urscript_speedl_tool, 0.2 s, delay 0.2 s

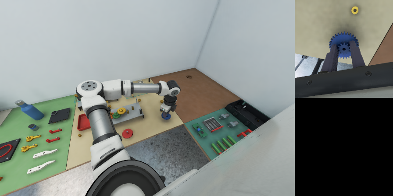R 126 540 386, 0 100 0, 65 0 76, 25. Base. Camera 593, 0 71 71, 100 0 0

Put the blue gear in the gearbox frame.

speedl(in_tool([0.141, -0.109, -0.150, 0.01, -0.02, 0.16]), a=5)
rq_move(255)
set_base([0.000, 0.000, 0.00])
